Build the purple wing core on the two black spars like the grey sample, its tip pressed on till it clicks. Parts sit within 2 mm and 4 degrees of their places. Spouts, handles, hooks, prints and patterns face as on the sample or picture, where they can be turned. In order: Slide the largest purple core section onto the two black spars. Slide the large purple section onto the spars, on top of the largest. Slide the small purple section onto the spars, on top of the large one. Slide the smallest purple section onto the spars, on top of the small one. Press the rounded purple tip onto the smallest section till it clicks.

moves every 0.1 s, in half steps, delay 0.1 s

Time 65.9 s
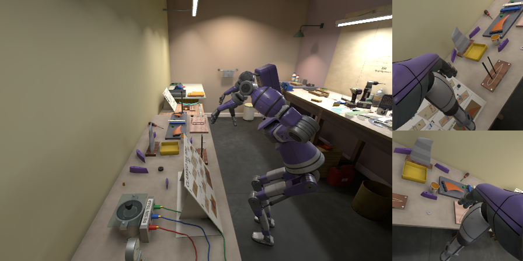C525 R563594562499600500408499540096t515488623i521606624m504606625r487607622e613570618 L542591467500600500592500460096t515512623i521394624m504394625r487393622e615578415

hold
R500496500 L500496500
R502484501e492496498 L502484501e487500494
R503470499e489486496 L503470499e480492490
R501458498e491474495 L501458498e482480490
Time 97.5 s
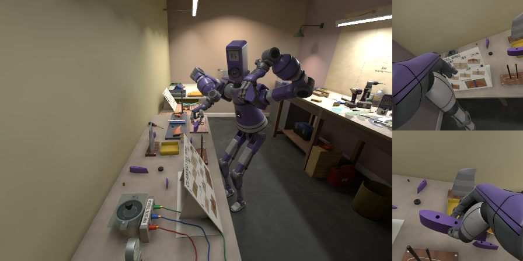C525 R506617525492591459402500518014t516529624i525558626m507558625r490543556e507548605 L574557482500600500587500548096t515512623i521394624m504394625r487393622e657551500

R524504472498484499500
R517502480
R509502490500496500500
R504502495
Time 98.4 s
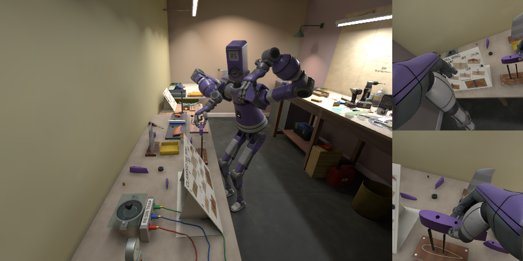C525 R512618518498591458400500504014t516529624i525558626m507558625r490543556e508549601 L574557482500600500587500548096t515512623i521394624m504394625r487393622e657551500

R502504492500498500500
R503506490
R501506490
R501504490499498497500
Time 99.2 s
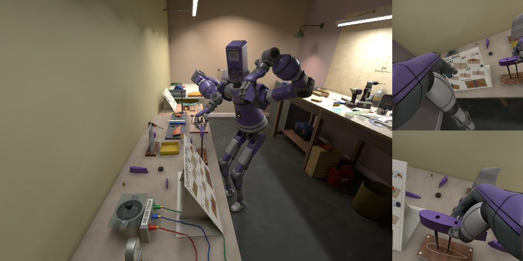C525 R512620514500591457400501502014t516529624i525558626m507558625r490543556e509551599 L574557482500600500587500548096t515512623i521394624m504394625r487393622e657551500

R500508494e490524499
R501510496e492522498
R500510500e492520500
R500510500e491520501
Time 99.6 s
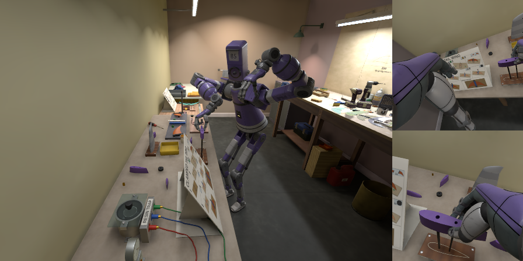C525 R513622513501590457400501501014t516529624i525558626m507558625r490543556e507556598 L574557482500600500587500548096t515512623i521394624m504394625r487393622e657551500

R500512500e494518498
R500512500e497514497
R500506500
hold
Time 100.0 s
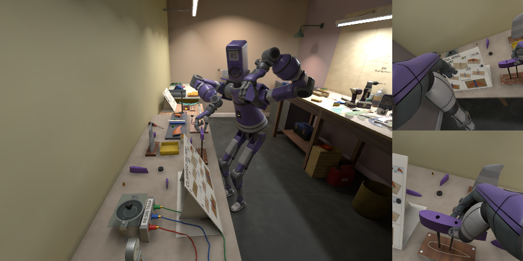C525 R513624513501590457400501501014t516529624i525558626m507558625r490543556e506560598 L574557482500600500587500548096t515512623i521394624m504394625r487393622e657550500

Rt503525492i495483493m499492497
R500500500
hold
R499512502
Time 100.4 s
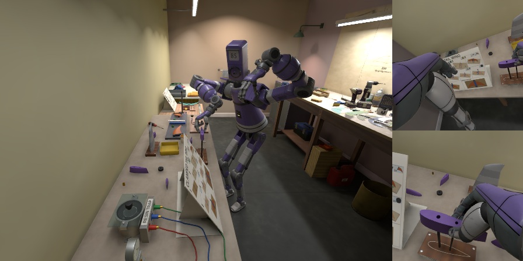C525 R513625513501590457400501501014t515529624i522558626m507558626r490543556e506560598 L574557482500600500587500548096t515512623i521394624m504394625r487393622e657550500

R499530502
R500552500e489550496
R499572502e487572494
R499582502e489584494
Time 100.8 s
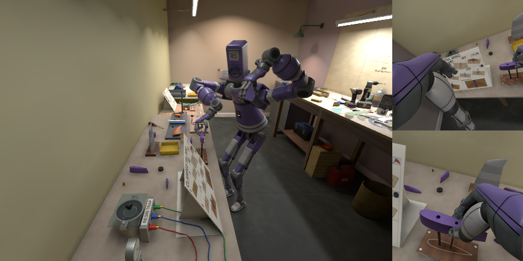C525 R513632513501590457400501501014t515529625i521558626m507558626r490543556e505565597 L574558482500600500587500548096t515512623i521394624m504394625r487393622e657550500

R499582502502500501500e495578494
R499582502e496584501
R499582502500500500500e499580502
R499574504e503576505
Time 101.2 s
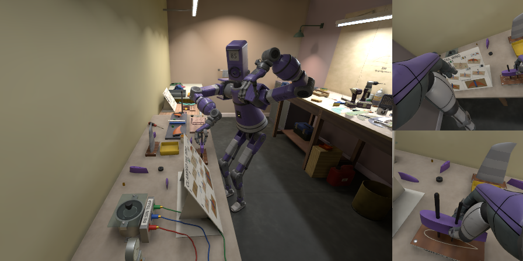C525 R513650513501591458400501501014t515529625i521558626m507558626r490543556e503582596 L574558482500600500587500548096t515512623i521394624m504394625r487393622e657551500

R499560502e505560506
R499548502t503525491i499484493e505544504
R499532502e505530504
R499518502e503522505
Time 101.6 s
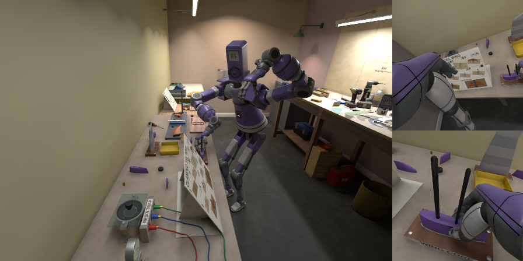C525 R513662513501591458400501501014t515529625i522558626m507558626r490543556e504595596 L574557482500600500587500548096t515512623i521394624m504394625r487393622e657551500

hold
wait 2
R500500500
hold
hold
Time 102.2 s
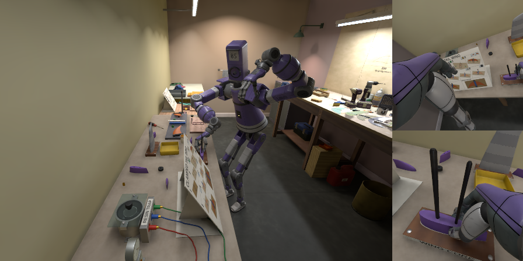C525 R513663513501591458400501501014t515529625i523558626m507558626r490543556e505598597 L574557482500600500587500548096t515512623i521394624m504394625r487393622e657551500

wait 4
R500500500
Rt502523492i498485494
Rt501511497i499493497m499496498
Rt501500500i499500500m500501500
Rt500499500i499501500
Rt500499500i500502500m500502500
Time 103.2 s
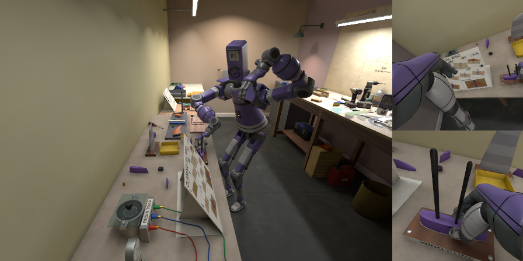C525 R513663513501591458400501501015t515528625i523558626m507558626r490543556e505598597 L574557482500600500587500548096t515512623i521394624m504394625r487393622e657551500

Rt500499500i500502500m500502500
Rt500497500i500503500m500503500
Rt500492500i500510500m500511500r500498504
Rt500494500i501510500r500499505
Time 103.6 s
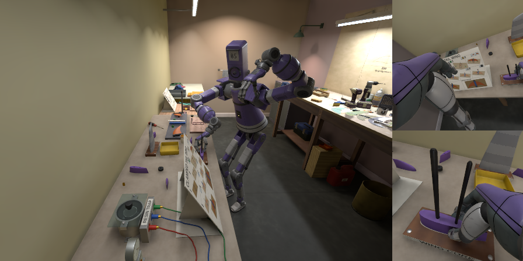C525 R513663513501591458400501501020t515526625i523561626m507561626r490543556e505598597 L574557482500600500587500548096t515512623i521394624m504394625r487393622e657551500

Rt500498500r500499505
Rt500502500r500499506
hold
Rr500499504
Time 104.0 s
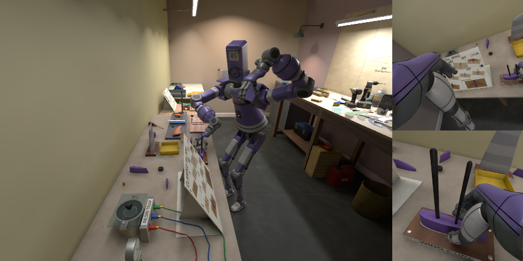C525 R513663513501591458400501501035t515521625i524571626m507571626r490541562e505598597 L574557482500600500587500548096t515512623i521394624m504394625r487393622e657551500

R499484510
R500458527
R497440549
R497434570
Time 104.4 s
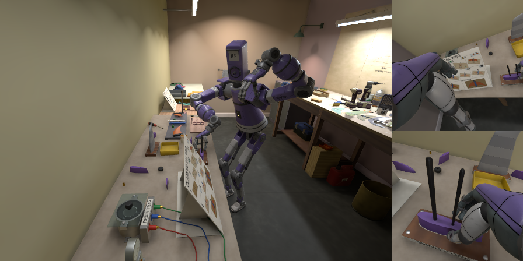C525 R513659515501591458400501501033t515522625i524571626m507571626r490540566e503596599 L574557482500600500587500548096t515512623i521394624m504394625r487393622e657551500

R481438580
R459448584504502499500
R436466576506504500500
R418478567504504499500
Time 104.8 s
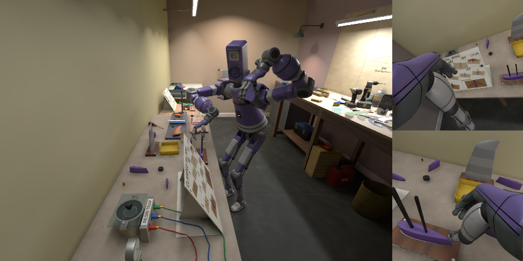C525 R508646531501591458400501501033t515522625i524571626m507571626r490540566e494587613 L574557482500600500588500548096t515512623i521394624m504394625r487393622e657551500

R409486562504504499500
R409488557506504500500
R407490555506504500500
R405492554504504499500
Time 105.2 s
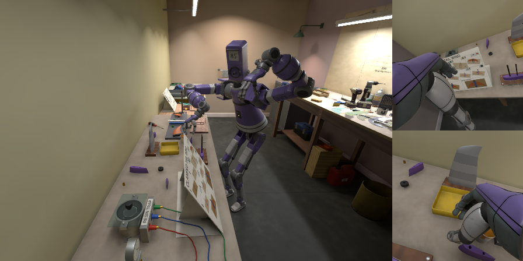C525 R490642545499592462400501504033t515522625i524571626m507571626r490540566e489582631 L574557482500600500588500548096t515512623i521394624m504394625r487393622e657551500

R407494555504504501500
R405492556504506501500
R405492556504506499500
R408492553504504499500e505486545
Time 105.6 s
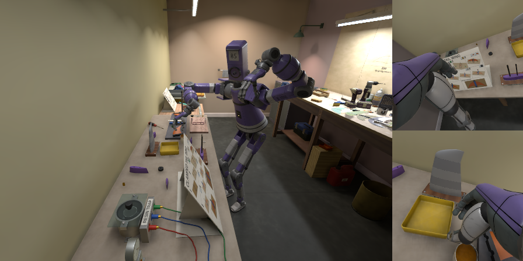C525 R469641557498594465400501508033t515522625i524571626m507571626r490540566e489580646 L574557482500600500587500548096t515512623i521394624m504394625r487393622e657551500

R408492553506504502500
R407492555506504502500
R407498555504504499500
R405504556504504499500
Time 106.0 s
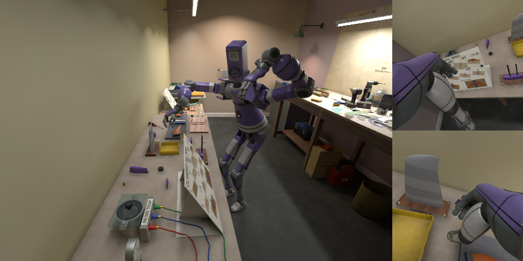C525 R449639568497595469401501511033t515522625i524571626m507571626r490540566e490578654 L574557482500600500587500548096t515512623i521394624m504394625r487393622e657551500

R407514555504506501500
R410522552504506501500
R415538549504504501500
R420554546506504502500
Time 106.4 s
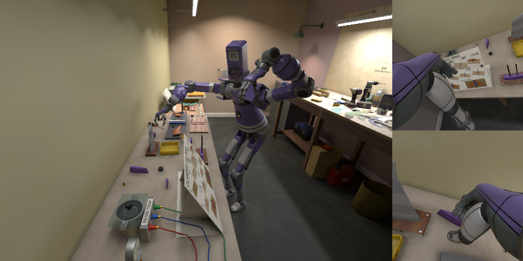C525 R429641580497596472401501514033t515522625i524571626m507571626r490540566e490580656 L574557482500600500587500548096t515512623i521394624m504394625r487393622e657551500

R436560538504504501500
R456556526502504501500e496526474
R474542515502502501500e500516481
hold
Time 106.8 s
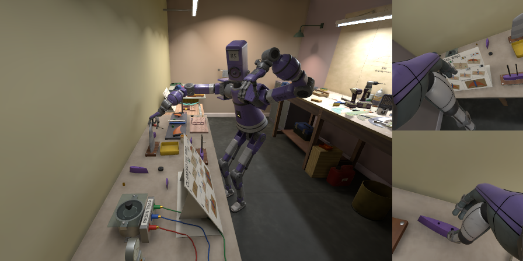C525 R415653588496597474401501517033t515522625i524571626m507571626r490540566e489586652 L574557482500600500587500548096t515512623i521394624m504394625r487393622e657551500

hold
hold
R500504500
R498520499
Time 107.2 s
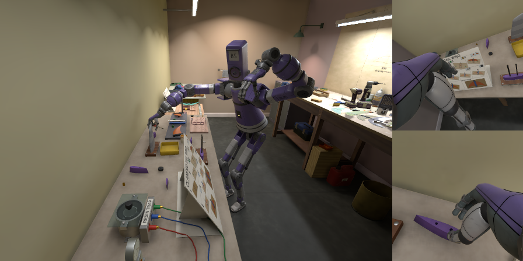C525 R414656589496597475401500517033t515522625i524571626m507571626r490540566e489587651 L574557482500600500587500548096t515512623i521394624m504394625r487393622e657551500

R499536497499500502500
R500546500
R500548500
R500538500
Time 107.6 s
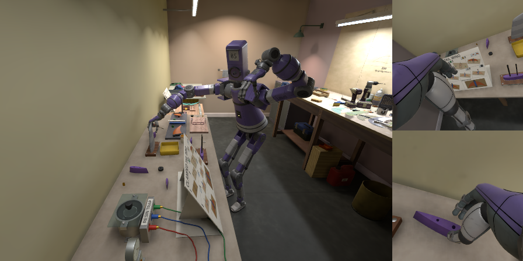C525 R414662589495597475401500517033t515522625i524571626m507571626r490540566e490591649 L574557482500600500587500548096t515512623i521394624m504394625r487393622e657551500

R500522500
R500510500
R500504500
hold
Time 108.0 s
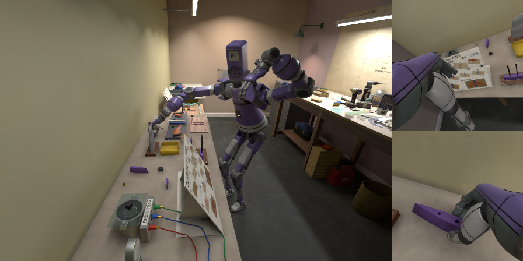C525 R414668589495597475401500517033t515522625i524571626m507571626r490540566e490594647 L574557482500600500587500548096t515512623i521394624m504394625r487393622e657551500

hold
Rt500504500i500496500m500496500
Rt500506500i500494500m500494500
Rt500506500i500494500m500494500
Rt500506500i500493500m500494500
